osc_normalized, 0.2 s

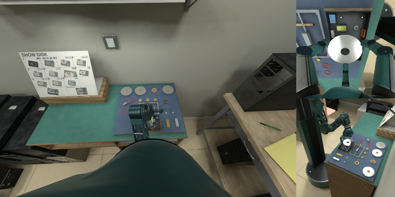R 392 59 928, 0 0 -100, -93 36 0, 91, tips 0 -56 153, 46 26 152, -45 26 152. Base. Head 7 54. Camera 102 9 1576, 58 7 -81, 12 -99 0

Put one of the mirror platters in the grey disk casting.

[-0.030, 0.006, 0.003, 0.000, -0.001, 0.007, -0.03, 0.000, 0.000, 0.000, 0.000, 0.000, 0.000, 0.000, 0.000, 0.000, 0.000, 0.000, 0.000, 0.000, 0.000]
